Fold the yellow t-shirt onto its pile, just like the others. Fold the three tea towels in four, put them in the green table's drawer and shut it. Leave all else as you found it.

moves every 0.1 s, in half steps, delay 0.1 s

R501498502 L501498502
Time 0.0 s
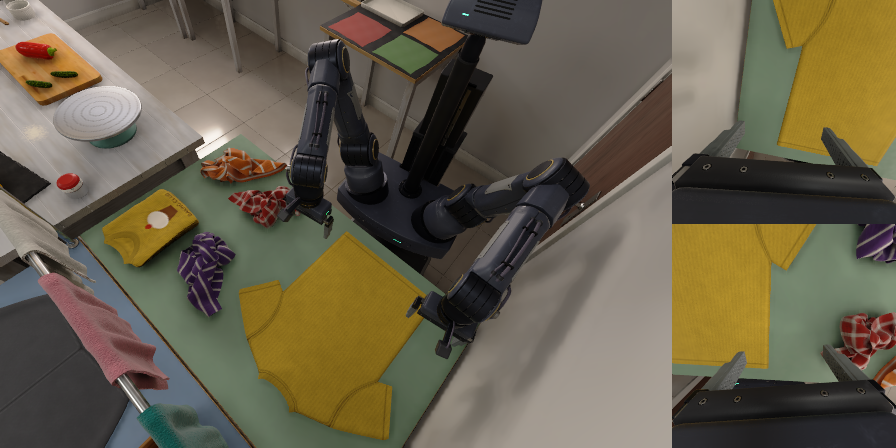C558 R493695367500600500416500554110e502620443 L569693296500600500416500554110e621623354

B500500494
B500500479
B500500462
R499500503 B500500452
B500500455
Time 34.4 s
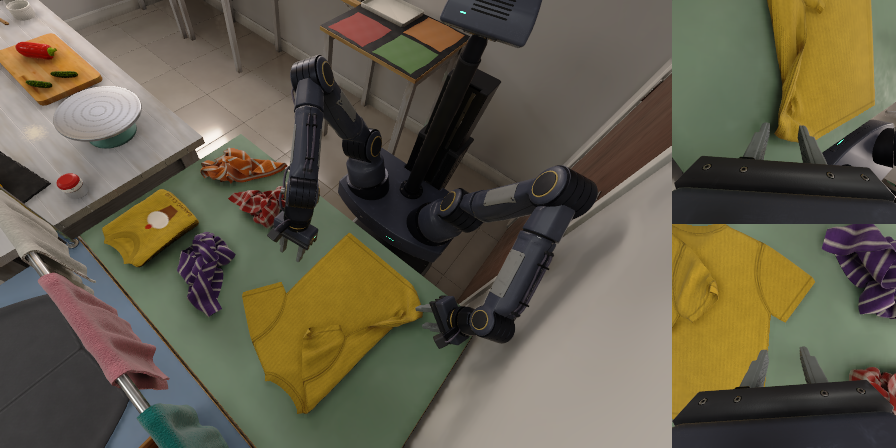C558 R481707349486597478414499552044e492628437 L575721312468591526458462583040e625623353

L513488525479486470503
L513486525479486470500
L513486525479486470504
L513486525481484469500
L512486523482486471500
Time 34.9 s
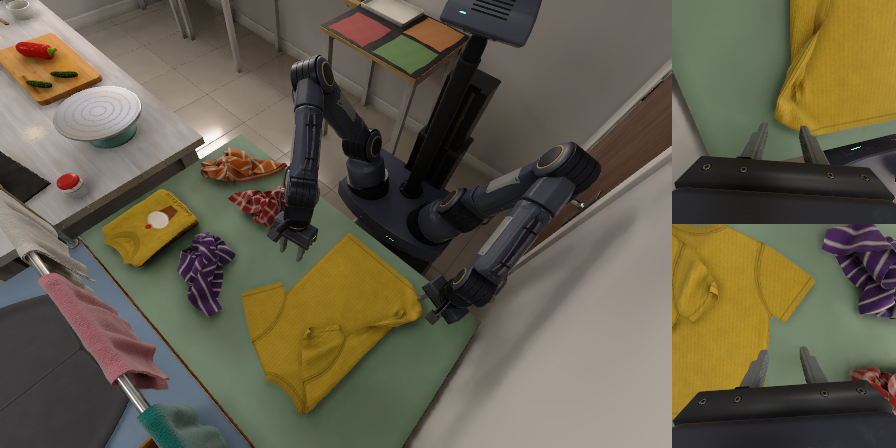C558 R481707349486597478414499552044e492628437 L578718318492600506441491580044e629620364

L508490514488490482500
hold
hold
hold
L493514490501504502500
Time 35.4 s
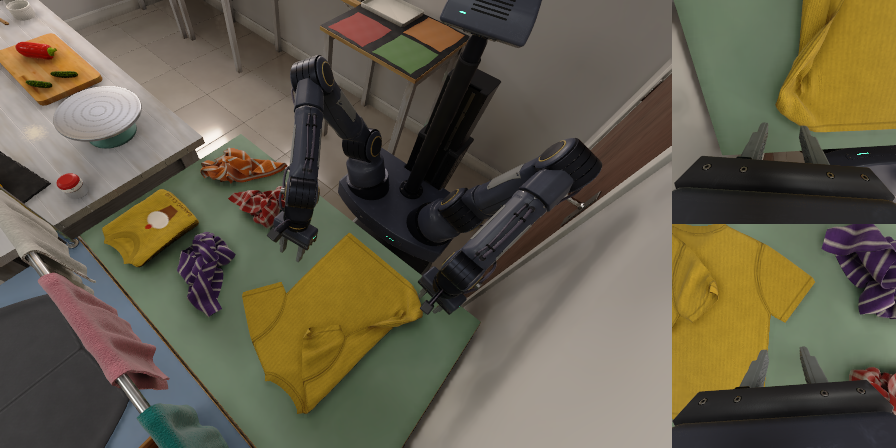C558 R480707349486597478414499552044e492628437 L579717319500600500437500578044e630619365

L482528480500506500497
L477536474500508500500
L478534476500508500500
L478534476498508501500
L479534477498508501500
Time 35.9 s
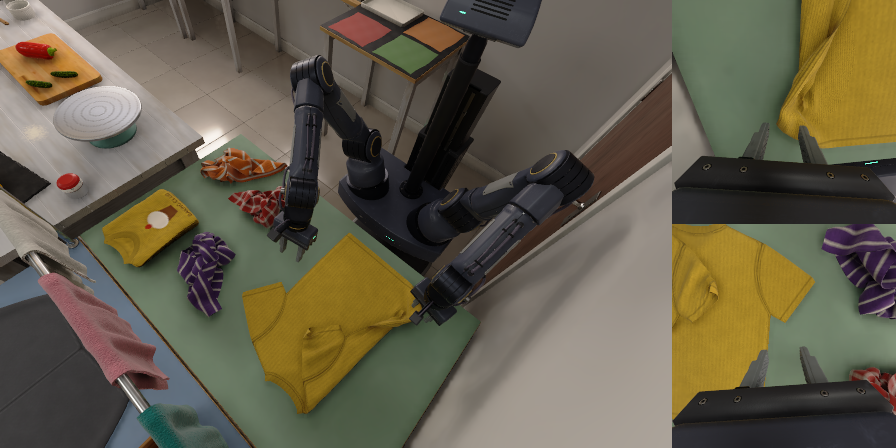C558 R480707349486597478414499552044e492628437 L574725313500600500442500582041e622621355

L487528484
L496520493
L500516500
L501516502
L501518502
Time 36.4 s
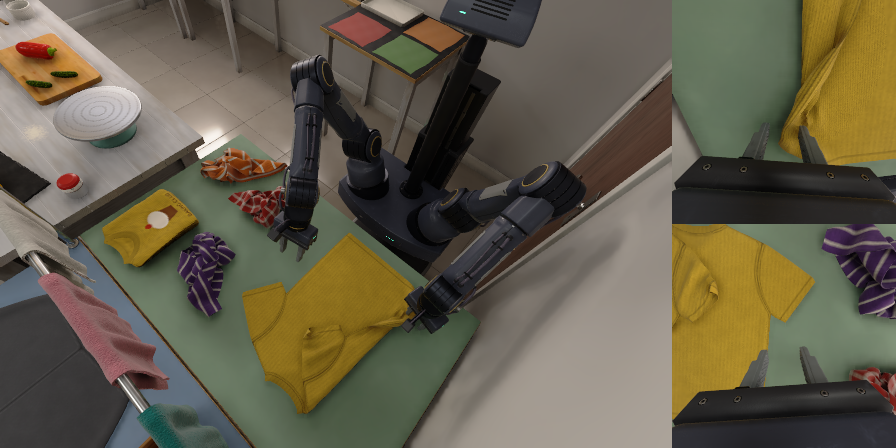C558 R481707349486597478414499552044e492628437 L572731311500600500444500583041e618623351

L498516501
L498516501
L498516501500500500492
L500510504
L498502505500500500485
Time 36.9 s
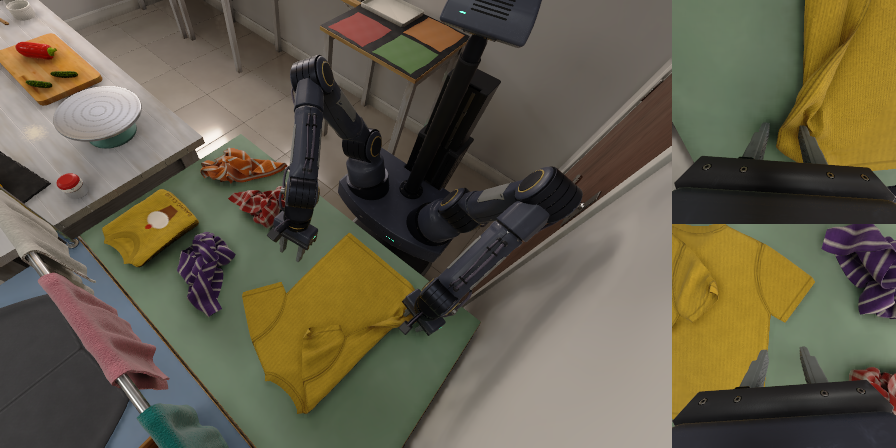C558 R480707349486597478414500552044e492628437 L571735311500600500444500583041e616624348

L497504506
L498504508500500500479
L499502507
L499502507500500500493
L498502508
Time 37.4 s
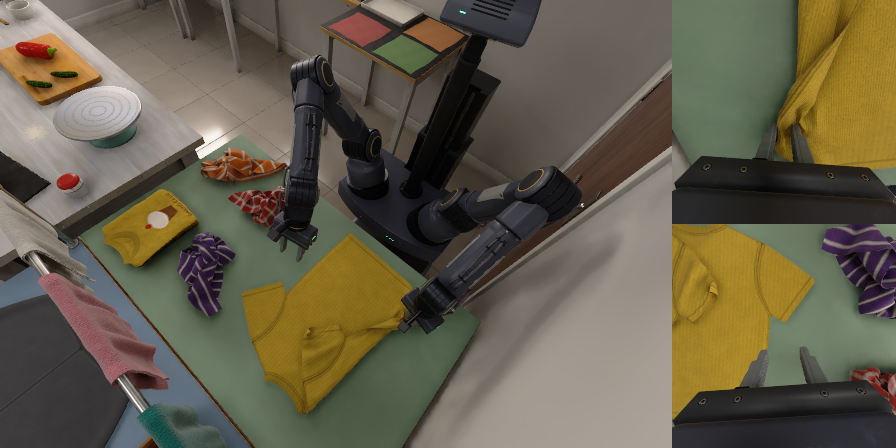C558 R480707349486597478414500552044e492628437 L570735312500600501444499583013e616624349

L499504507499500498496
L498504508
L498502508500500500495
L498502508
L499504507
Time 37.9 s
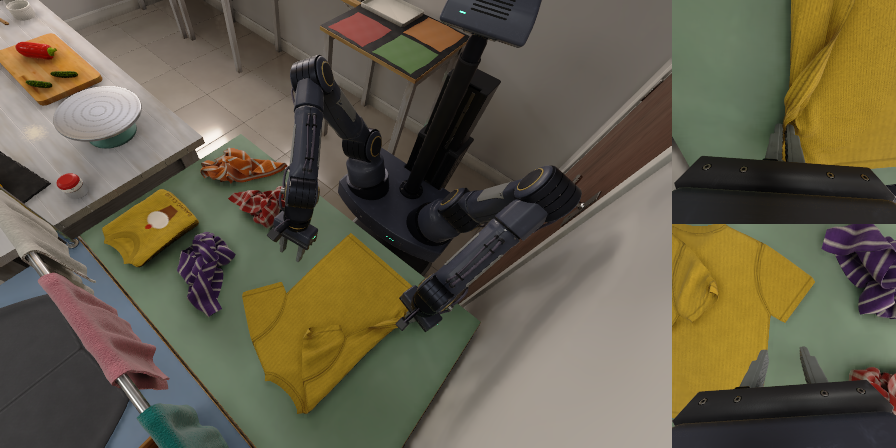C558 R480707349486597478414500552044e492628437 L570735313500600500444500583004e615624349

hold
hold
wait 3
L502488504494500494500
L503474505490500490500
L503466505486500487500
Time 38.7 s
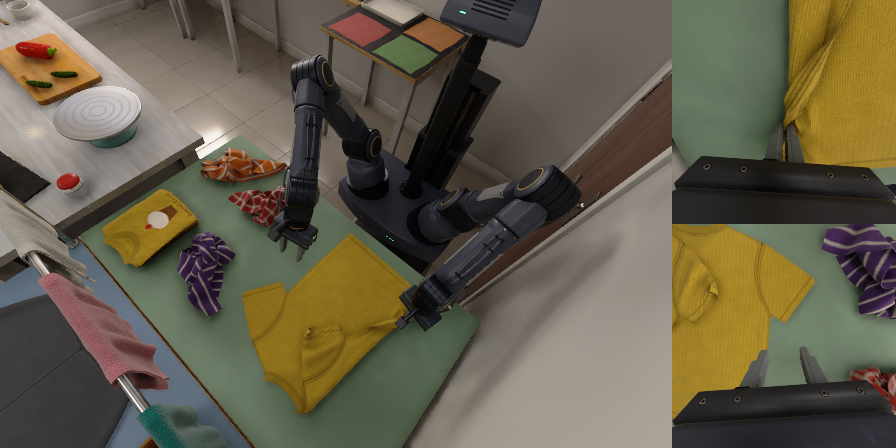C558 R480708349486597478414499552044e492628437 L569733314502600498444503583004e615623351

L502464504488500486500
L502462504488500486500
L502462504488500486500
L504462503488500486500
L503464501488500486500
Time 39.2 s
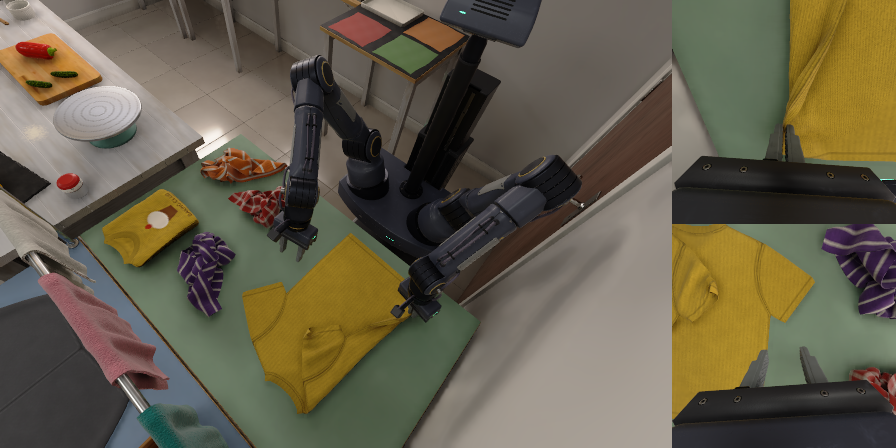C558 R480707349486597478414499552044e492628437 L570724314514598488445518582004e616621355

L501476502491500491500
hold
hold
hold
hold
hold
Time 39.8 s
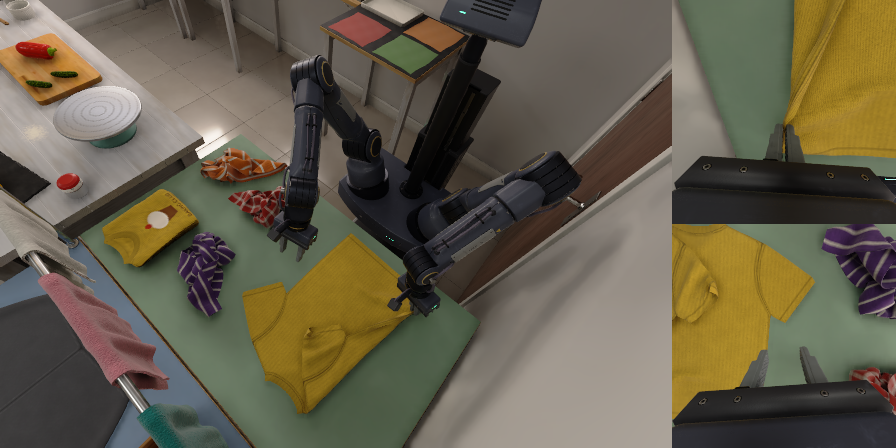C558 R480707349486597478414500552044e492628437 L570721314519597483447525581004e616620356

L503500501
hold
hold
hold
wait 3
L495490507499502489500
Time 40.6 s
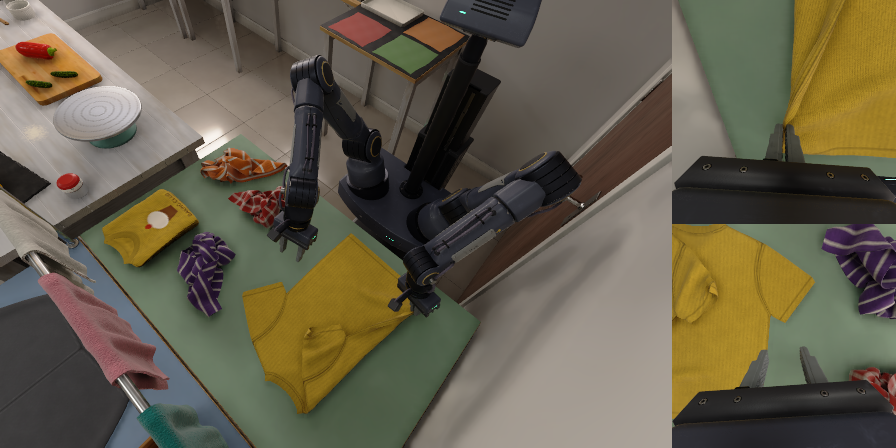C558 R480707349486597478414500552044e492628437 L570721314519597483447525581004e616620356

L490480510497506481500
L486476512496506475500
L486476512496506475500
L483482514497506477500
L483490514498504480500
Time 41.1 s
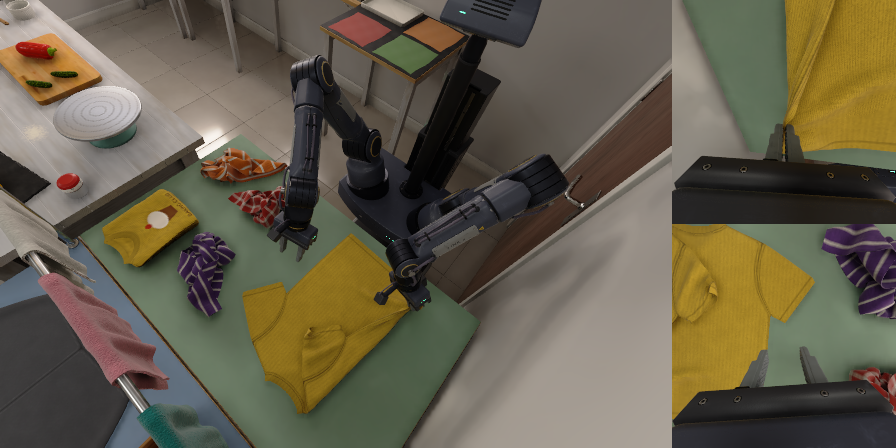C558 R480707349486597478414499552044e492628437 L567716317536591479456536582003e607621354

L480500513498504483500
L478506514498502483500
L476508515499502485500
L476508515499502485500
L479506516499504485500
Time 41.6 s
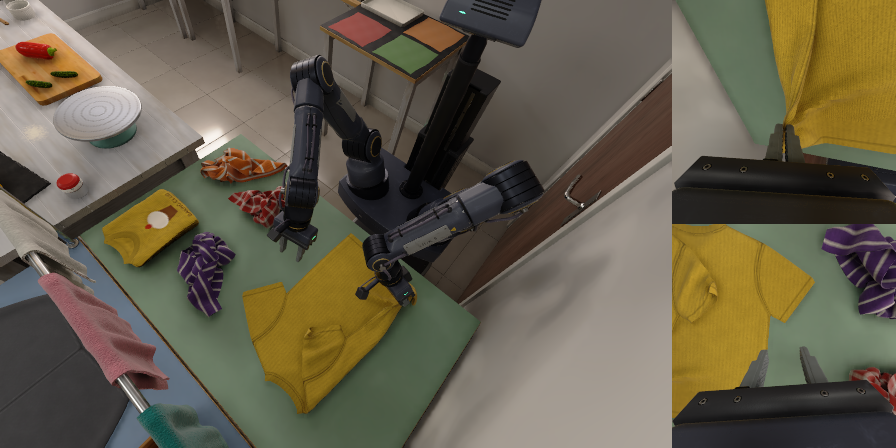C558 R480707349486597478414499552044e492628437 L561717320549584477464543583003e595624351

L481506515500504487500
L487504509500502491500
hold
hold
hold
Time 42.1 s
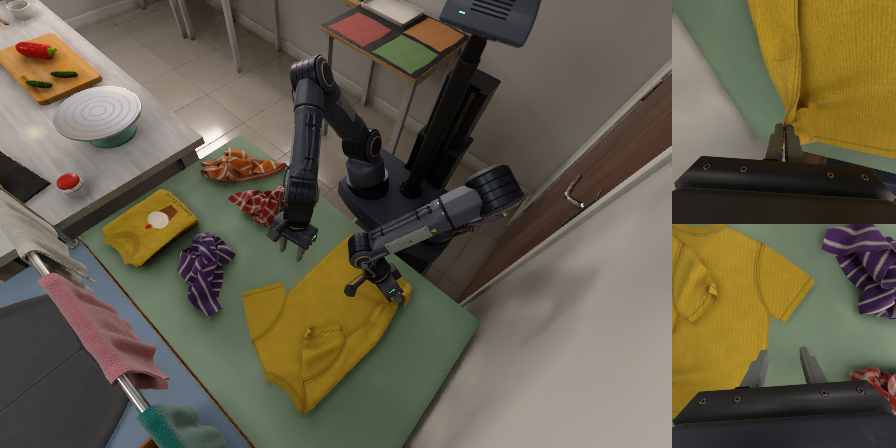C558 R480707349486597478414500552044e492628437 L558718322554581476468546583003e589626351

hold
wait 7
L490504507491494509500
L483512514485490519500
L477514517482488526500
L478514514484488525500
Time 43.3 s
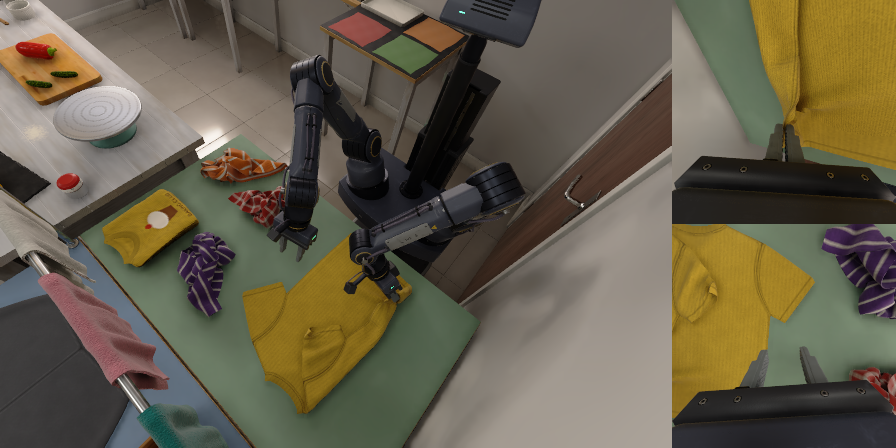C558 R480707349486597478414500552044e492628437 L555720324546584472459548577003e590625353

L478514514485488522500
L480516513487490518500
L482516512492494511500
L483518514
L484520513
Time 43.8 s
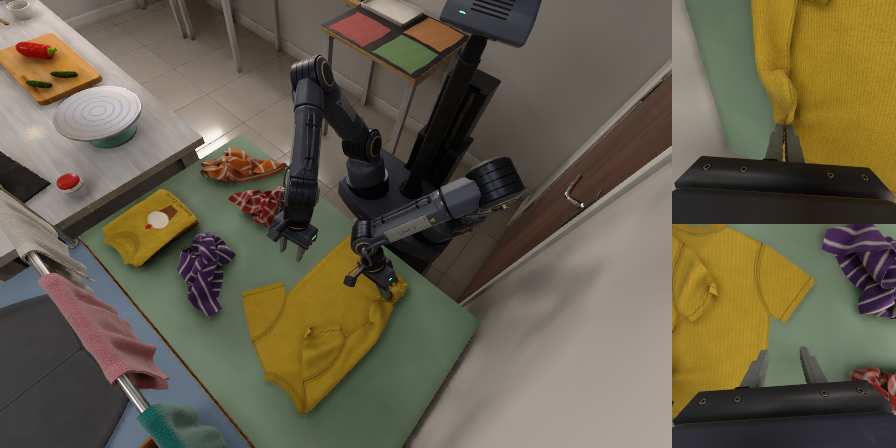C558 R480707349486597478414500552044e492628437 L549724327538587467447549569003e588624354

L484520513
L484520513
L485518510
L492510507
L497504504
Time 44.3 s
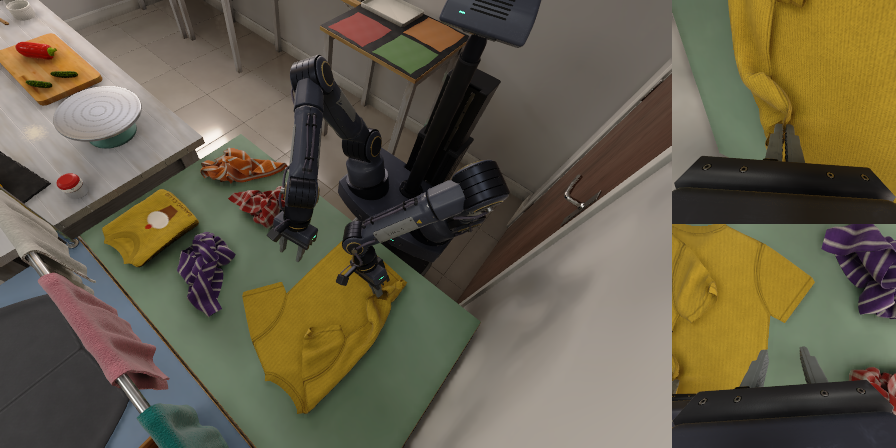C558 R480707349486597478414500552044e492628437 L546729329538587467447549570003e582627354

hold
hold
hold
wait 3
L498502508507500510512
L494508515516500521519
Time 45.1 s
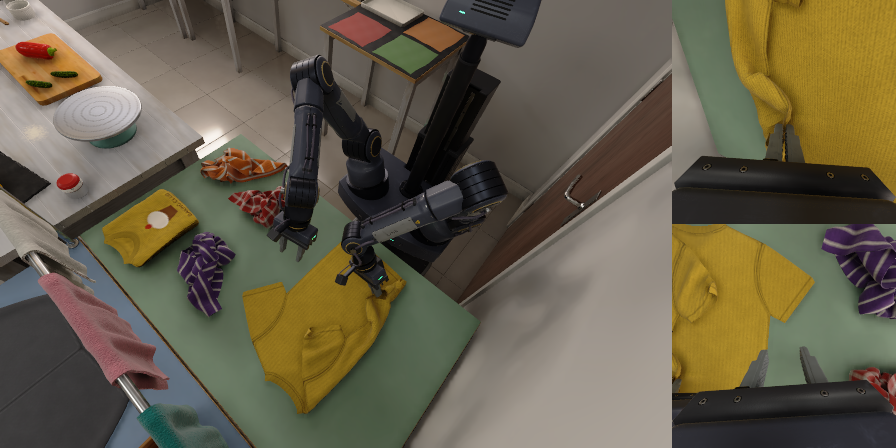C558 R480707349486597478414500552044e492628437 L545729330537587468447548570003e583626354

L493508520521500525500
L492508523523500526522
L488506525519500522500
L486504528517500518500
L480502531510500510500
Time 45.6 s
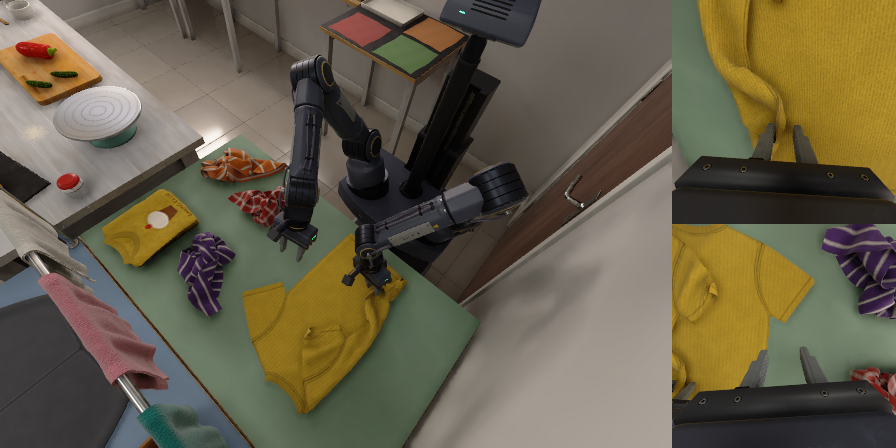C558 R480707349486597478414500552044e492628437 L543732335519597483440525576025e592625351

L480498531505498504504
L483488527
L490478519500500500505
L498468508
L504460503500500500505
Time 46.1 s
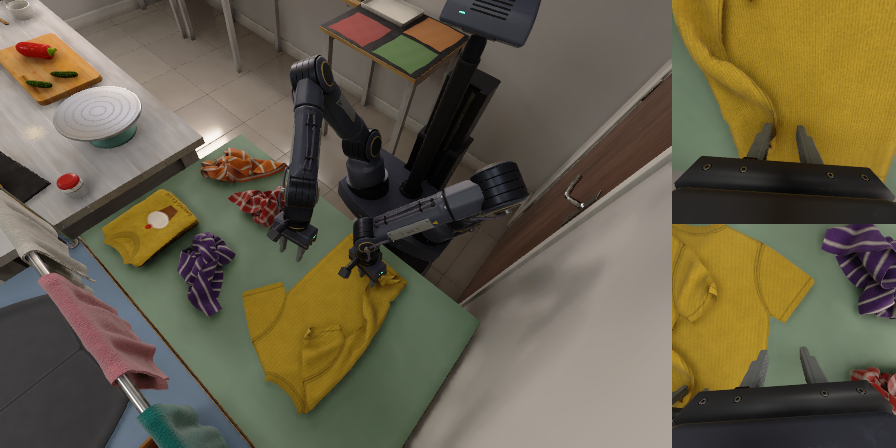C558 R480707349486597478414500552044e492628437 L539729341516598487439520577034e592624353

L506458499
L509460495
L516470491506498506500
L520476487512494514500
L525482484517492518500
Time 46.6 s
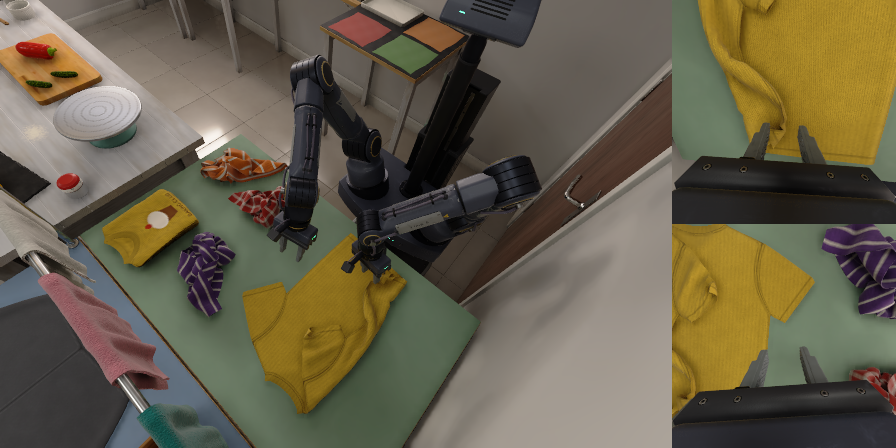C558 R480707349486597478414500552044e492628437 L541720340513599490437516576039e602621354

L526484481518492520503
L528484480518492520500
L528482480518490520500
L526482481517490518500
L526482481518492520500
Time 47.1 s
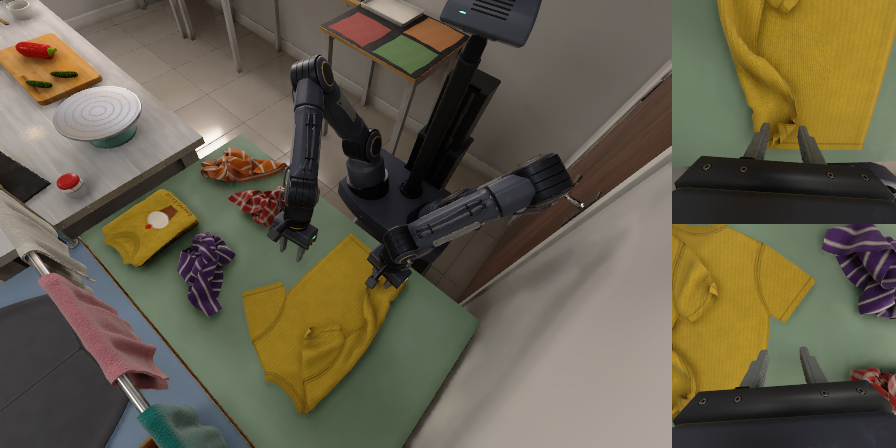C558 R480707349486597478414500552044e492628437 L547716335495600505431493572042e616620356

L526482481518492520500
L526482481518492520500
L526482481518492517500
L524482482516492516500
L515488490510494510500
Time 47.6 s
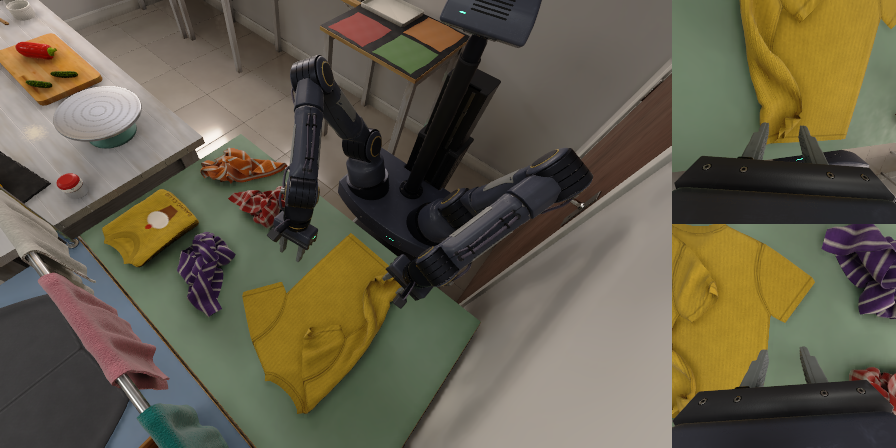C558 R480707349486597478414500552044e492628437 L554711329478595520429470564042e624620359

hold
L501500502
L501500502
R501500497 L502500504500502500503
R508506477498502501500 L500506509496508497500
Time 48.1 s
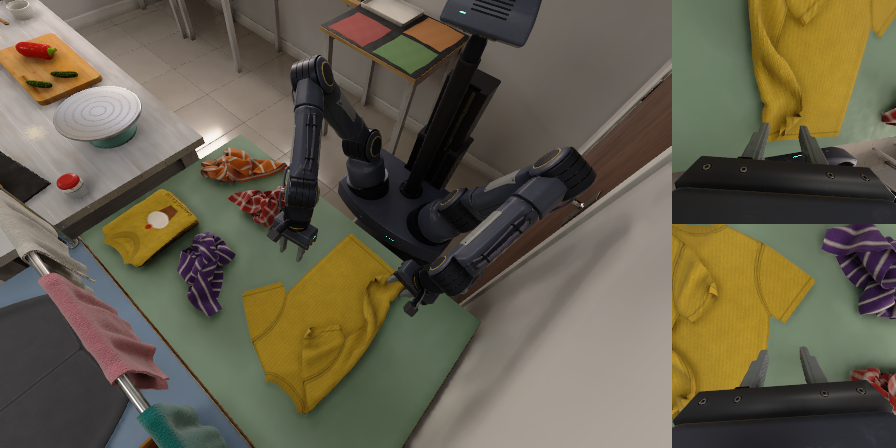C558 R480707349486597478414500552044e492628437 L555710328474594522429466562042e625620359

R515512456 L499514514490516494504
R519516442496504502500e491522446 L498518517486520492500
R519516439496504502497 L498516517488520491505
R519516439496504502500 L498516517489520492500
R519516439496504502500 L500516516489520492500
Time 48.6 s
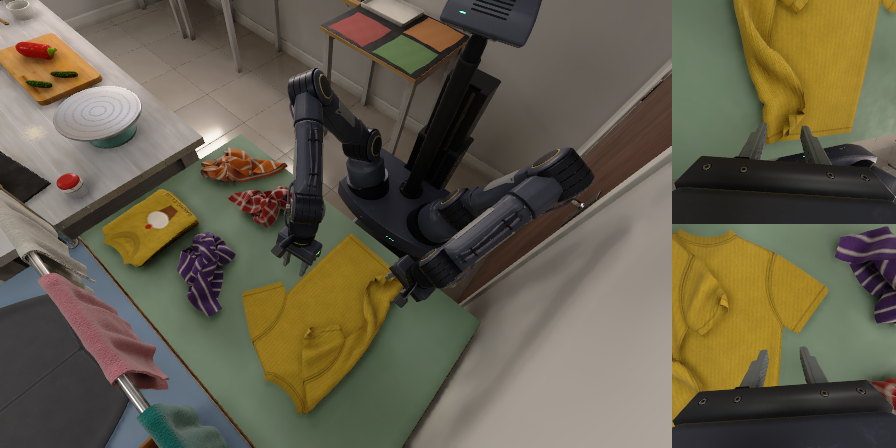C558 R484711336484596477416500554044e491633424 L555714332483597518437476574047e623620358

R520516441495504503500 L498516517487520493500
R519516442 L498516517487518493500
R518516440496502502500 L498516517489518492500
R519516438496504502500 L498516517488520491503
R519516439495504503500 L498516517488520491500
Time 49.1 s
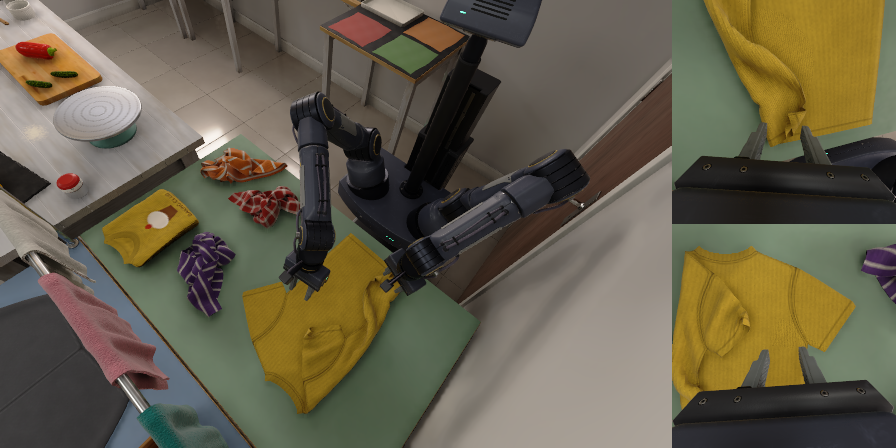C558 R489716321482595475418500557041e495639409 L554719335492599510449487585047e620620357

R518516440495504503500 L498516517486520492504
R517520443 L497518515487518493500
R518524445496502502500 L497524515490518494500
R515532453 L497530515495510496500
R514540458 L497536515
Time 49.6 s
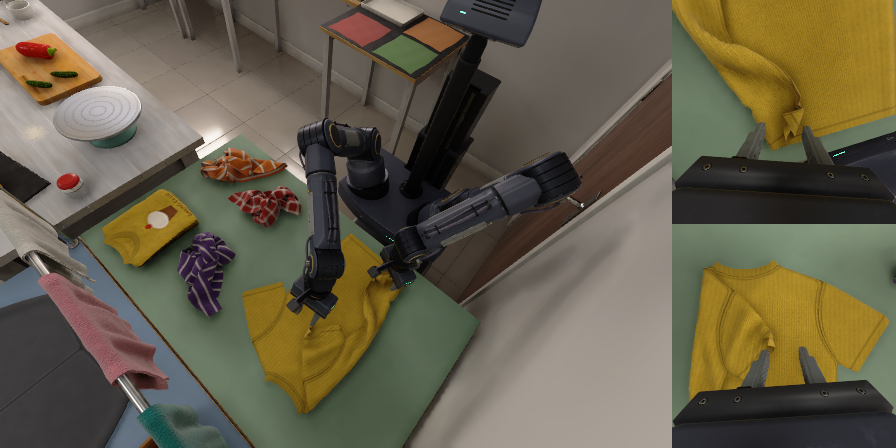C558 R494721305480594472419500559041e500647396 L553724339500600501464499593051e615620355

R508552473 L498540513
R506554485 L497540511
R503534496 L498524508
hold
hold
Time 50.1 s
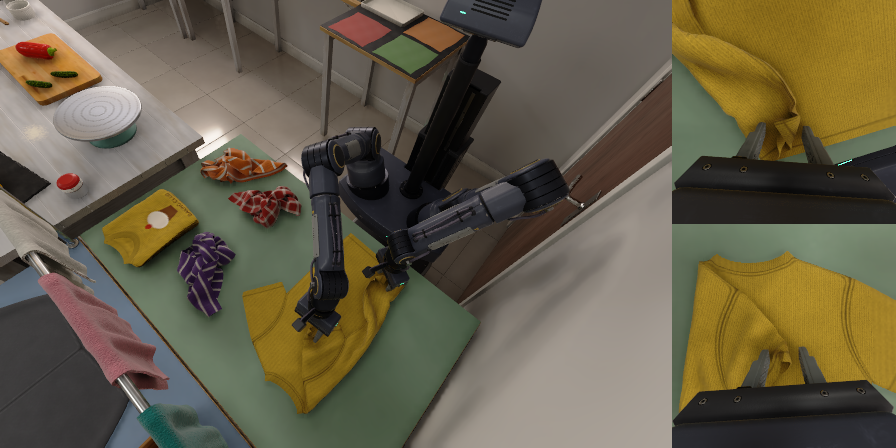C558 R495732300480594472419500559041e501653391 L552733341500600500464500593051e610622352

R499498503
hold
hold
hold
R499498503
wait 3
R501498502500500500491 L501500502500500500490
hold
hold
